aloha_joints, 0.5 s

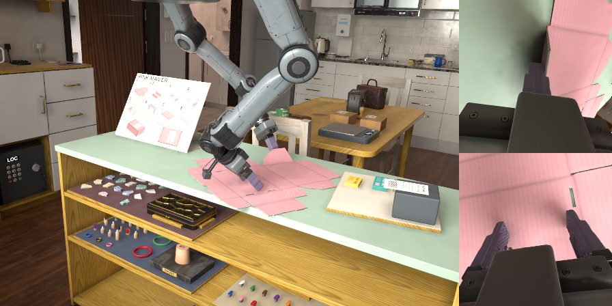R joints 38 4 -143 77 26 -77 118, 256 -32 21, 68 -1 -73, -2 -100 0, 85. L joints 33 28 -69 53 -34 4 90, 483 155 34, 20 -54 -81, -7 -84 54, 0. Torso joints 646. Base. Camera -425 -1088 509, 47 83 -30, 88 -48 4
[0.574, 0.494, -1.203, 0.917, -0.600, 0.077, 1.567, 0.00, 0.663, 0.072, -2.490, 1.339, 0.461, -1.347, 2.058, 0.90, 0.646, 0.000, 0.000, 0.000]

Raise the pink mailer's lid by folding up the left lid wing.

[0.541, 0.486, -1.170, 0.861, -0.578, 0.247, 1.517, 0.00, 0.642, 0.079, -2.474, 1.305, 0.440, -1.297, 2.060, 0.90, 0.645, 0.000, 0.000, 0.000]
